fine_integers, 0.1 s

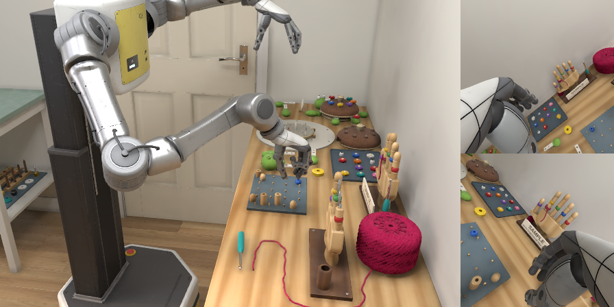R 648 -205 162, 1 1 -100, 88 47 1, 22, tips 15 32 134, 26 70 136, 7 70 136, -11 44 71. L 556 85 440, 0 0 -100, -100 0 0, 104, tips 9 10 133, 25 -112 135, 6 -113 135, -11 -113 131. Base. Camera 720 -1289 731, -20 88 -43, 98 22 0
64787,-20498,16170,16222,26877,235,2193,1542,3169,13446,2607,6984,13569,675,6981,13571,-1065,4362,7127,55564,8491,43984,-22225,22202,52,10370,876,995,13308,2488,-11240,13487,650,-11264,13529,-1132,-11320,13131,0,0,0

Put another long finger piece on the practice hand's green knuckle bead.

62705,-16545,12942,15368,27351,176,2198,1540,3114,13397,2609,7037,13525,672,6933,13526,-1064,4378,7118,55588,8504,43969,-22229,22205,59,10370,876,995,13308,2488,-11240,13487,650,-11264,13529,-1132,-11320,13130,13,-12,0
